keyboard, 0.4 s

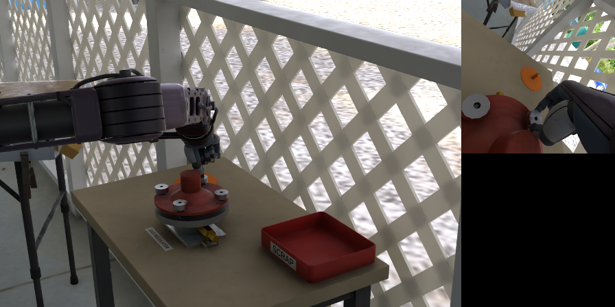R -73 528 1231, 12 99 1, -1 0 100, 8, tips 10 26 103, 13 56 105, 6 38 53, -9 36 47, -18 35 42. Base. Camera 613, -1 36 93, 100 3 0

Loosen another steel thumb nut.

> x8 thumb -3 -9 7 index -3 9 11 B 0 0 0.1
